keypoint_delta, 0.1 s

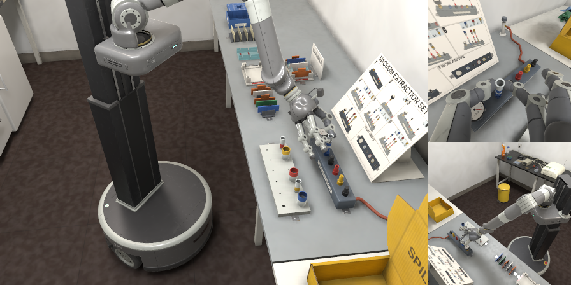R 371 876 1005, 64 58 -51, -61 -2 -79, 10, tips 0 -17 174, 30 95 176, 0 16 177, -30 94 176. Base. Camera 1006, -2 67 75, 100 3 0

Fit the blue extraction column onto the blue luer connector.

R499498500494500492506501508t500530485i500500500m500453469r500500500 B500500500
